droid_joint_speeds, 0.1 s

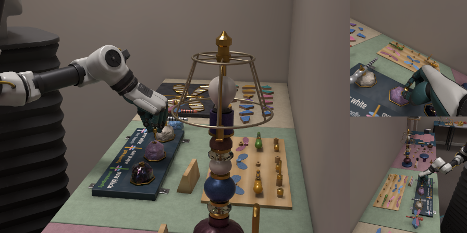R joints -31 20 126 -9 -62 66, 305 -326 99, 18 18 -97, 72 -70 0, 2, tips 16 34 124, 16 58 126, 7 45 63, -10 43 56, -22 42 51. Torso joints 418. Base. Camera -348 -1380 526, 54 79 -30, 83 -56 0

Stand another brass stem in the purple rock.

[0.02, -0.15, -0.11, -0.08, 0.11, -0.09, 1.00, 0.000, 0.000, 0.000, 0.000, 0.000, 0.000, 0.000, 0.000, 0.000, 0.000, 0.000, 0.000, 0.000, 0.000, 0.000, 0.000, 0.000, 0.000, 0.00]
